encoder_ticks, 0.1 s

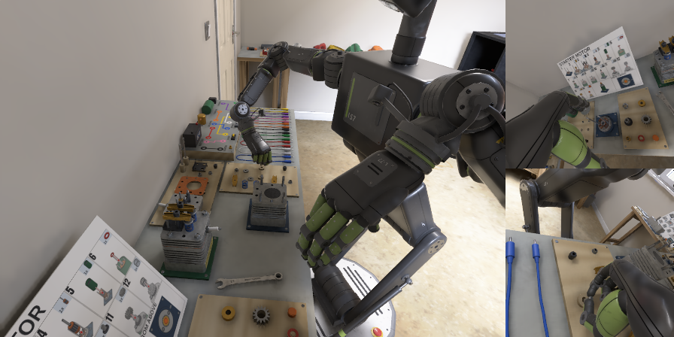R joints 77 81 -113 110 120 -59 -104, 261 -312 18, -1 3 -100, -40 92 3, 0, tips 18 35 106, 19 54 107, 6 44 63, -10 41 57, -21 40 52. L joints 54 71 -15 123 76 -102 37, 405 343 339, 0 0 -100, -100 0 0, 96, tips 15 12 123, 21 -106 124, 4 -106 125, -13 -107 122, -28 -104 102. Torso joints 446. Base. Camera 629 574 652, -29 -77 -56, -94 34 2
2922,2968,765,3300,3414,1380,860,0,18,35,106,19,54,107,6,44,63,-10,41,57,-21,40,52,2660,2851,1873,3450,2908,888,2471,96,15,12,123,21,-106,124,4,-106,125,-13,-107,122,-28,-104,102,446,0,0,2048

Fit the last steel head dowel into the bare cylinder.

2934,2981,777,3315,3411,1361,875,0,18,38,104,20,50,105,6,45,63,-11,43,56,-21,41,51,2660,2851,1873,3450,2908,888,2471,96,15,12,123,21,-106,124,4,-106,125,-13,-107,122,-28,-104,102,446,0,0,2048
